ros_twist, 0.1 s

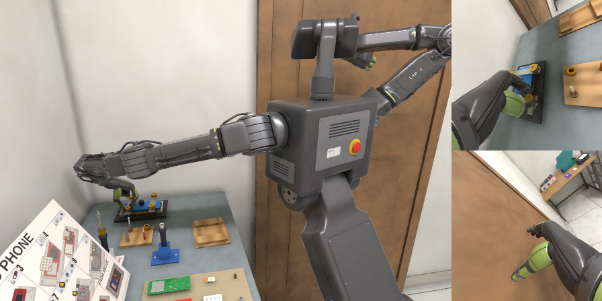R 216 -382 586, 82 -55 -14, -57 -80 -20, 96, tips 15 -12 123, 21 106 124, 4 106 125, -13 107 122, -28 104 102. L 450 522 59, 1 0 -100, -21 98 -1, 16, tips 24 -32 124, 23 -63 124, 6 -63 124, -10 -43 56, -22 -42 51. Base. Camera -529 609 578, 84 -45 -32, -48 -88 -2

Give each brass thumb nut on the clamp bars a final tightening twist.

right_twist: {linear: {x: 0.003, y: 0.000, z: 0.000}, angular: {x: 0.00, y: 0.00, z: 0.00}}
right_gripper: {position: 0.096}
right_thumb: {thumb_x: 0.000, thumb_y: 0.000, thumb_z: 0.000}
right_index: {index_x: 0.000, index_y: 0.000, index_z: 0.000}
right_middle: {middle_x: 0.000, middle_y: 0.000, middle_z: 0.000}
right_ring: {ring_x: 0.000, ring_y: 0.000, ring_z: 0.000}
right_little: {little_x: 0.000, little_y: 0.000, little_z: 0.000}
left_twist: {linear: {x: 0.006, y: -0.001, z: 0.069}, angular: {x: -0.01, y: 0.02, z: 0.08}}
left_gripper: {position: 0.022}
left_thumb: {thumb_x: 0.002, thumb_y: 0.022, thumb_z: 0.001}
left_index: {index_x: 0.005, index_y: -0.021, index_z: 0.001}
left_middle: {middle_x: 0.000, middle_y: -0.022, middle_z: 0.001}
left_ring: {ring_x: 0.000, ring_y: 0.000, ring_z: 0.000}
left_little: {little_x: 0.000, little_y: 0.000, little_z: 0.000}
cmd_vel: {linear: {x: 0.000, y: 0.000}, angular: {z: 0.00}}
